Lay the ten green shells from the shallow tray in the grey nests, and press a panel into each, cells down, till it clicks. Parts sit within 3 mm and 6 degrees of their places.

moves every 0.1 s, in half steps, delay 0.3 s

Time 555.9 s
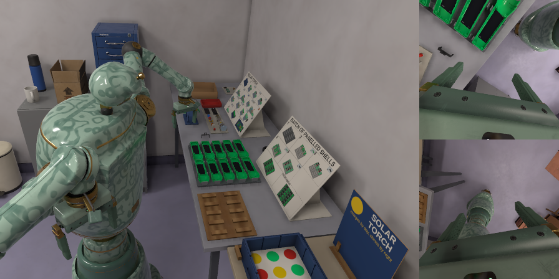C531 R442649374501600500436501423110e392632337 L480691604500600500419500441110e421595595

done
